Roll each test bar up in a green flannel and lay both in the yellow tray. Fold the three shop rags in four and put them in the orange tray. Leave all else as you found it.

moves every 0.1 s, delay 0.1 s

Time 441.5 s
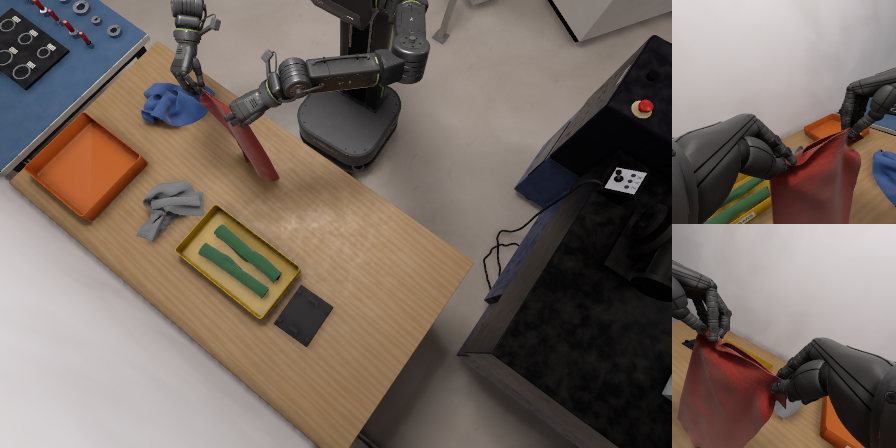C573 R415738412525588460455474415000t514536605i518545606m502542605r489538603l477540592e400724522 L440736394448582523571526565000t505460602i518463604m504448605r490452602l477458592e549722423

R502487501502496504500 L505496499
hold
R499497502
Rt504539475
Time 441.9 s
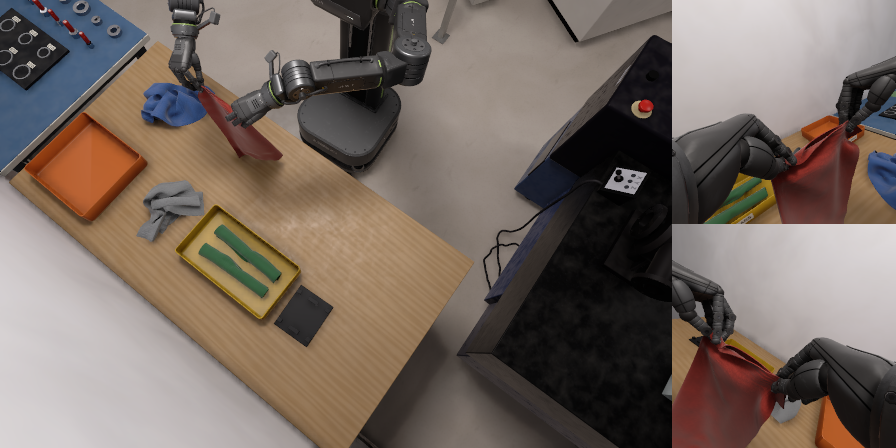C573 R416735412523590463459475412000t515536605i518546607m502541605r489538603l477540592e401723521 L440735394448582525572526564000t505460602i518463604m504448605r490452602l477458592e549723423

hold
hold
hold
hold
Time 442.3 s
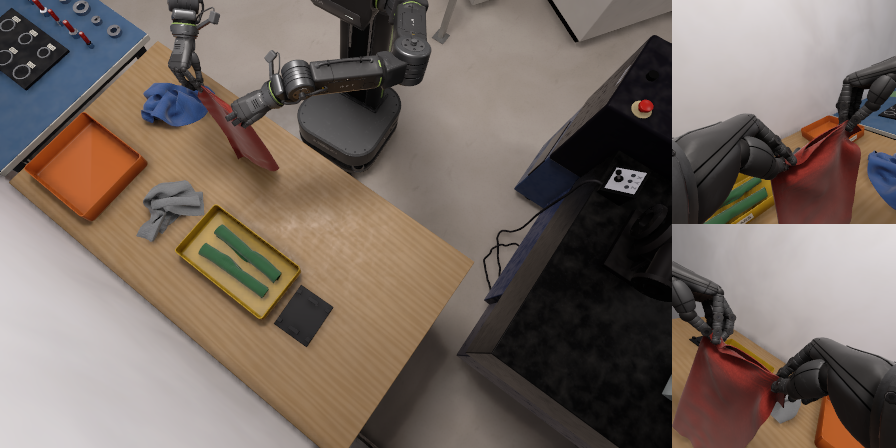C573 R416735412523590463459474412000t515537605i518546607m502541605r489538603l477540592e401723521 L440735394448582525572526564000t505460602i518463604m504448605r490452602l477458592e549723423

hold
hold
hold
hold
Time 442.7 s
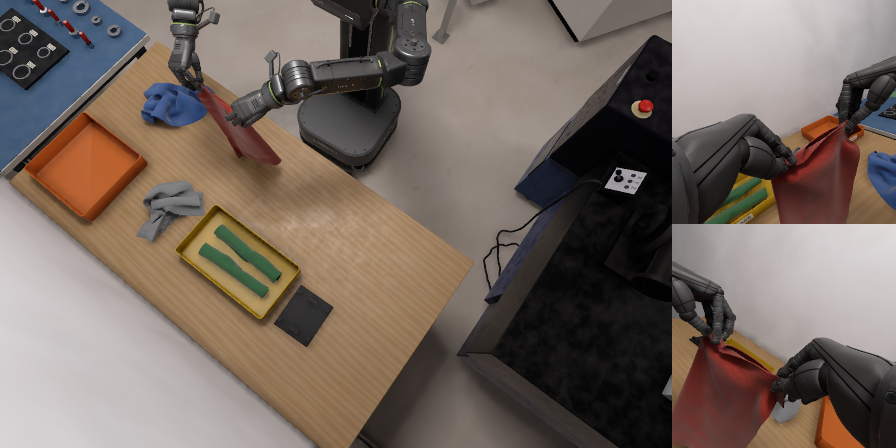C573 R416735412523590463459474412000t515537605i518546607m502541605r489538603l477540592e401723521 L440735394448582525572526564000t505460602i518463604m504448605r490452602l477458592e549723423

hold
hold
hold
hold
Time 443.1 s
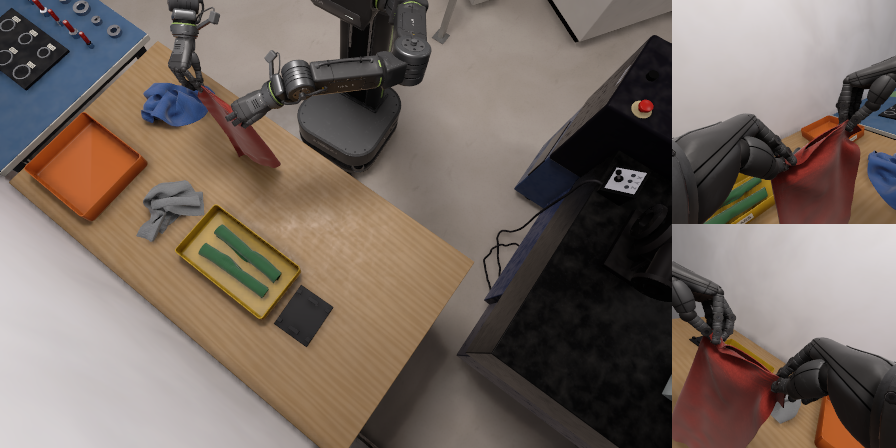C573 R416735412523590463459474412000t515537605i518546607m502541605r489538603l477540592e401723521 L440735394448582525572526564000t505460602i518463604m504448605r490452602l477458592e549723423

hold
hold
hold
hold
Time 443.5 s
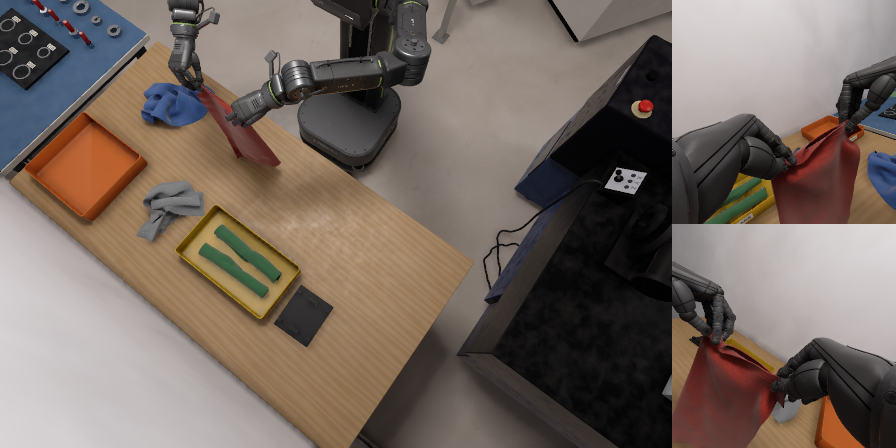C573 R416735412523590463459474412000t515537605i518546607m502541605r489538603l477540592e401723521 L440735394448582525572526564000t505460602i518463604m504448605r490452602l477458592e549723423

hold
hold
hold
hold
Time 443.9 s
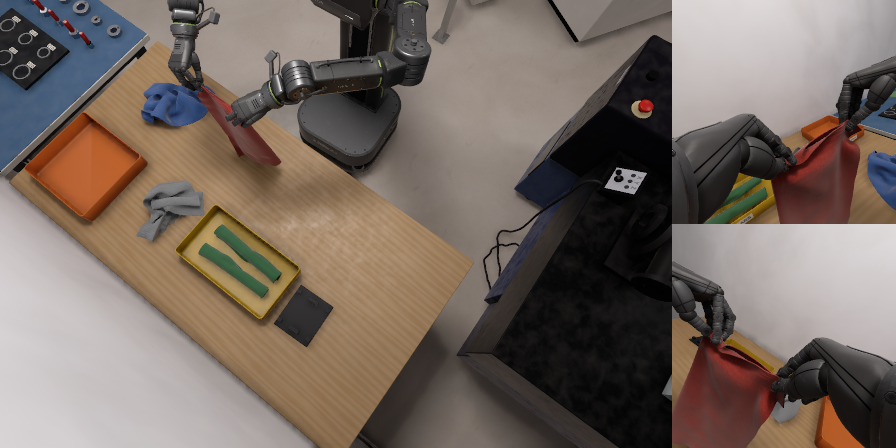C573 R416735412523590463459474412000t515537605i518546607m502541605r489538603l477540592e401723521 L440735394448582525572526564000t505460602i518463604m504448605r490452602l477458592e549723423

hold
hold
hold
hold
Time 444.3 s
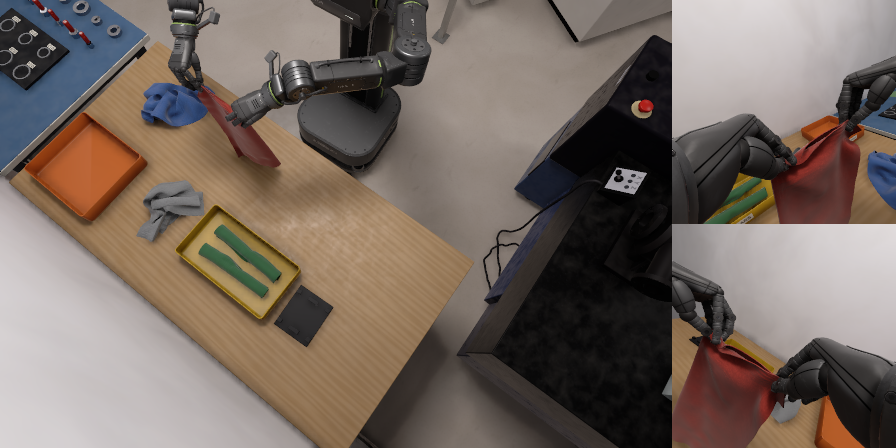C573 R416735412523590463459474412000t515537605i518546607m502541605r489538603l477540592e401723521 L440735394448582525572526564000t505460602i518463604m504448605r490452602l477458592e549723423

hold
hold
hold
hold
R502504504502501502500 L504509502498500496500
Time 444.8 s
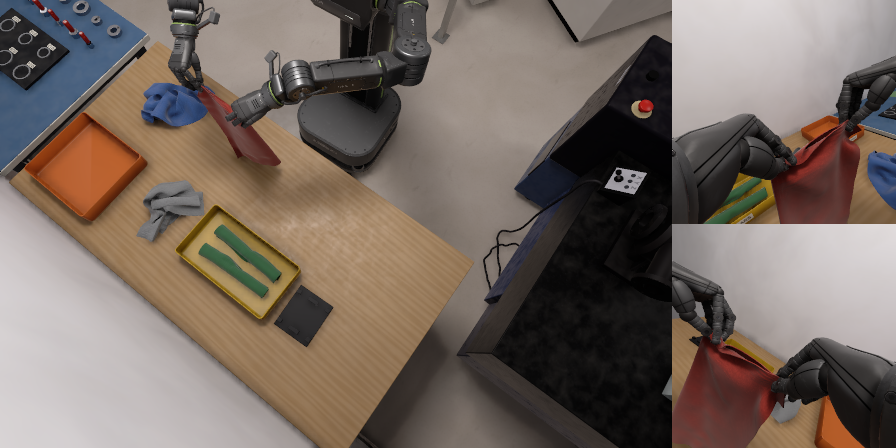C573 R416735412523590463459474412000t515537605i518546607m502541605r489538603l477540592e401723521 L440735394448582525572526564000t505460602i518463604m504448605r490452602l477458592e549723423

R505509506505502504500 L507517505497501493500
R508512508507502506500 L510524506496502490500
R509513509508502506500 L511525507496502490500e503498500
R510512512506501503500 L512522510498501492500
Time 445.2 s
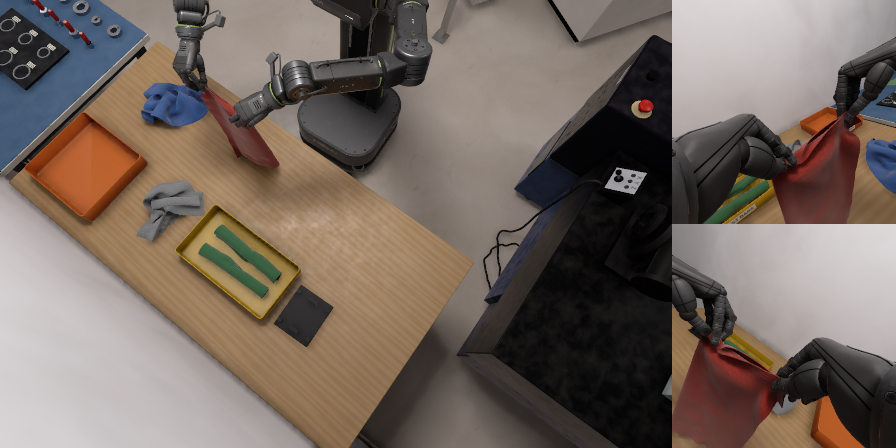C573 R418738414518593468459477412000t515537605i518546607m502541605r489538603l477540592e402722521 L442740396455586524575523562000t505460602i518463604m504448605r490452602l477458592e550723422

R510511516504501501500 L513518514
R510511519503501499500 L514515517501500496500
R510511521503501498500 L514514518502500497500
R511513522 L515514519502500497500
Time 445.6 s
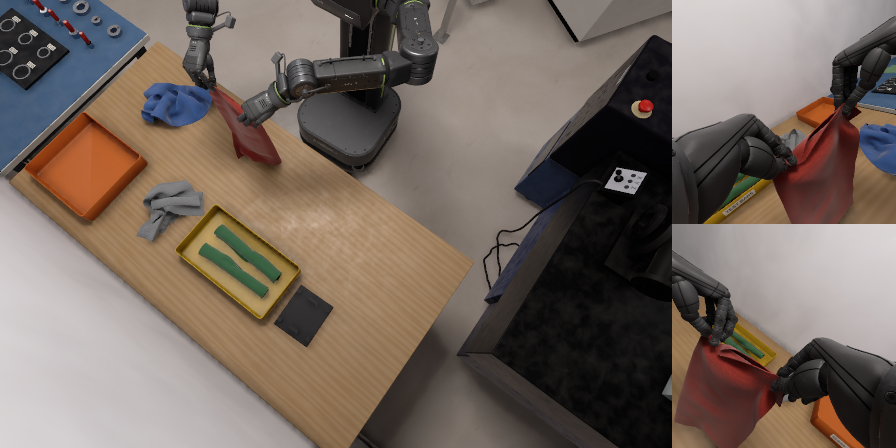C573 R422743419517595473459482411000t516537605i518547607m502540604r489538603l477540592e401721523 L447747401460588524577518561000t505460602i518463604m504448605r490452602l477458592e555722422

R512514524502500498500 L516516521502499497500
R513515525502500498500 L517517523502499497500
R514515526503500498500 L518518524502500497500e516498502
R515517527503501497500 L519520525503500497500
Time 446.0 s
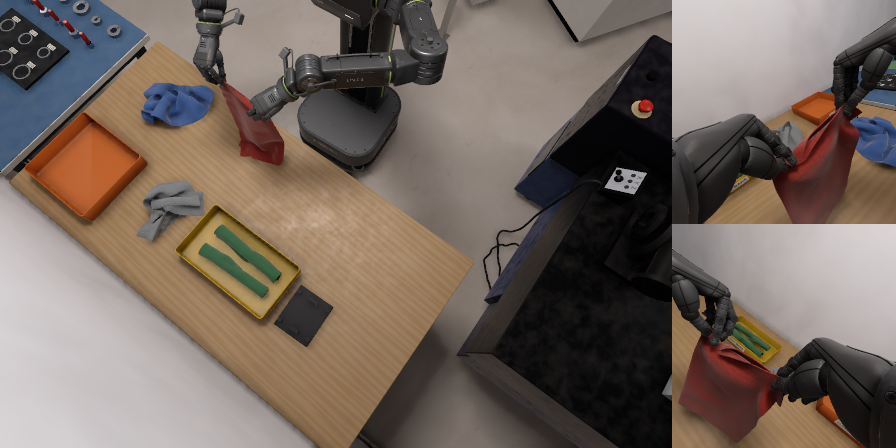C573 R427748427519595475459485410000t516538605i518547607m502540604r489538603l477540592e398723528 L452752409461588526577515562000t505460602i518463604m504448605r490452602l477458592e561722423

R516519528503501497500 L519521525503500496500
R516520528504500497500 L520522526503500496500
R516521529504500497500 L520523526503500496500
R516522529504500497500 L520524526504500496500
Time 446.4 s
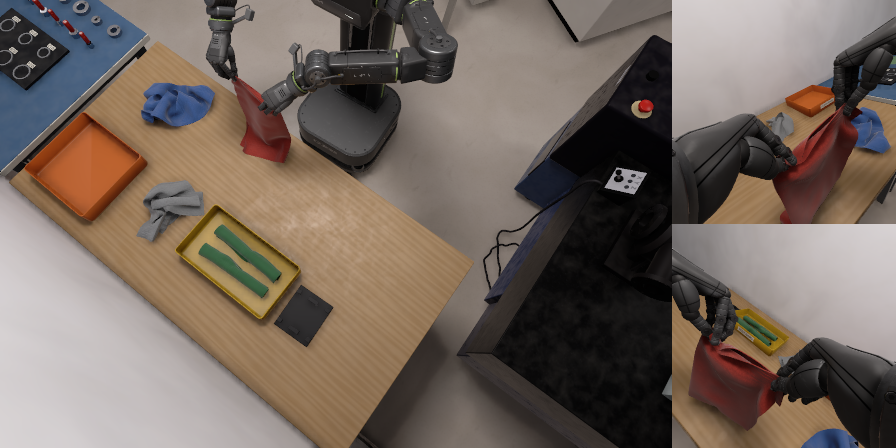C573 R433756436522595479458490410000t516538605i518547607m502540604r489538603l477540592e396725533 L458759418464589530578511562000t505460602i518463604m504448605r490452602l477458592e567722424

R516523529504501497500e495505513 L519525527504500496500
R516523529504501497500e496505512 L519526527504500496500
R516524528503500497500e496506512 L519527527503500496500e511503501
R516523528503500497500 L520526526503500497500e511503502
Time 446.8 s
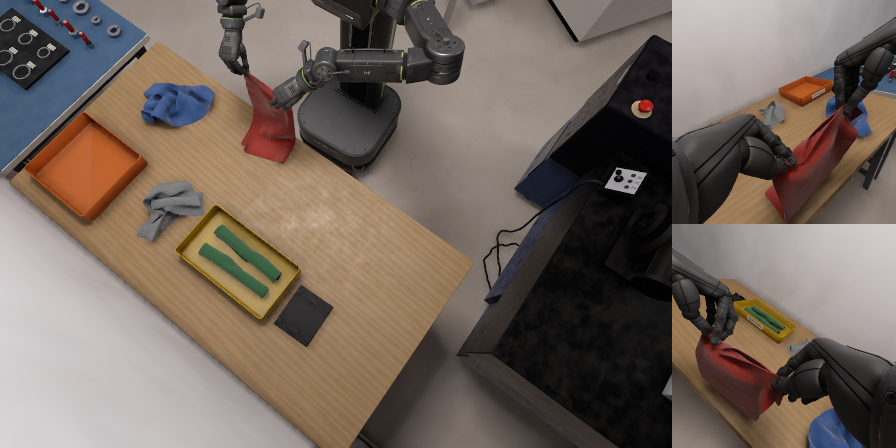C573 R439764446524596483458495410000t517538605i518547607m502540604r489538603l477540592e394727537 L464768428467588534578505562000t505460602i518463604m504448605r490452602l477458592e572724424

R516523527503500497500 L519525526502500497500e510504501
R516522527503500498500 L519524525502500497500
R515521526503500498500 L518523524502500497500
R510514519 L513517517
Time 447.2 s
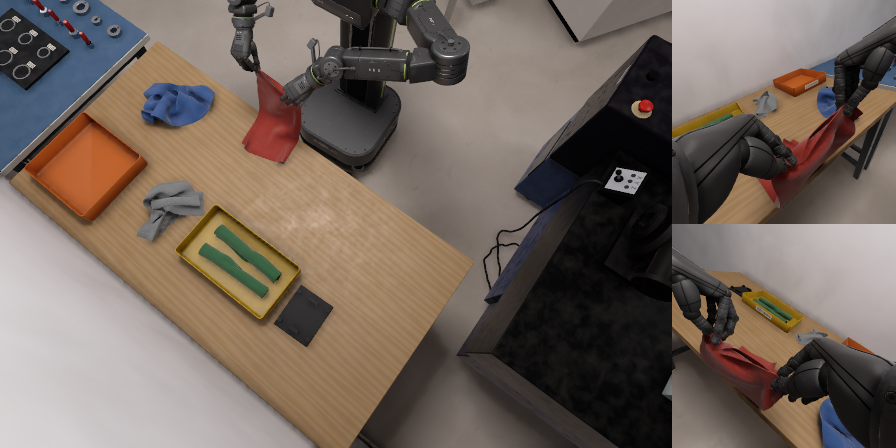C573 R445772455527595486458499409000t517538605i518548607m502540604r489538603l477540592e393729540 L470776436469588536578502562000t505460602i518463604m504448605r490452602l477458592e576726424

R505507511
R501502504500501499500
hold
hold
